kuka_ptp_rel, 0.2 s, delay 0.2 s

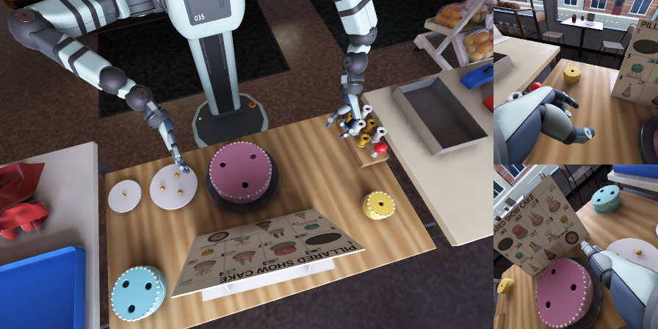R joints 116 60 50 118 19 16 37, 549 -155 207, 36 88 -31, 66 -47 -58, 23, tips 46 87 63, 22 120 81, 4 126 89, -15 122 82. L joints 124 13 -25 95 -42 11 44, 597 285 152, 27 -71 -65, -79 -55 27, 27, tips 13 -12 104, 13 -69 105, 5 -37 62, -8 -34 56. Torso joints 686. Base. Camera 910 -72 799, -40 7 -91, 28 96 -5

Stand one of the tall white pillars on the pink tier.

R: PTP_REL {A1 0.19, A2 0.04, A3 0.05, A4 0.04, A5 0.19, A6 -0.11, A7 0.12}
R: GRIP(23.2)
L: PTP_REL {A1 -3.01, A2 3.81, A3 -3.48, A4 -7.68, A5 -2.45, A6 -1.96, A7 -2.97}
L: GRIP(22.4)
L: SET_thumb({thumb_x -0.1, thumb_y 0.6, thumb_z -1.0})
L: SET_index({index_x 0.0, index_y 2.0, index_z 0.0})
SET_torso({t1 -1.2})
